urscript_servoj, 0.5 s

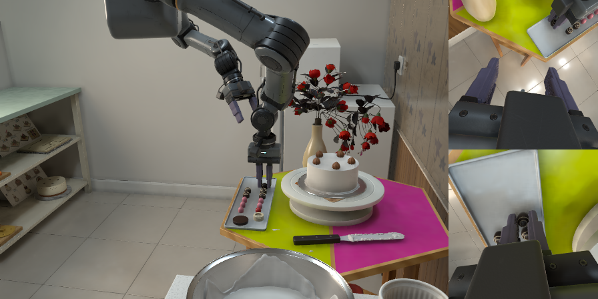R joints 62 22 -116 95 -55 -29 85, 321 -96 27, 0 0 -100, 97 -26 0, 17. L joints 5 60 -51 132 -31 -35 49, 299 110 183, 32 -53 -78, -85 -52 0, 70. Torso joints 642. Base. Camera 150 -1261 553, 4 94 -33, 100 -5 -3
servoj([1.0853, 0.3794, -2.0162, 1.6516, -0.9613, -0.4978, 1.4815]) # right
rq_move(208) # right
servoj([0.0895, 1.0401, -0.8862, 2.3085, -0.5347, -0.6147, 0.8597]) # left
rq_move(64) # left
set_torso([0.642])
set_base([0.000, 0.000, 0.0000])

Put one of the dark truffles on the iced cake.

servoj([1.2426, 0.4659, -1.9445, 1.8245, -1.1231, -0.4104, 1.4791]) # right
rq_move(214) # right
servoj([0.0893, 1.0388, -0.8865, 2.3065, -0.5337, -0.6143, 0.8577]) # left
set_base([0.000, 0.000, -0.0001])
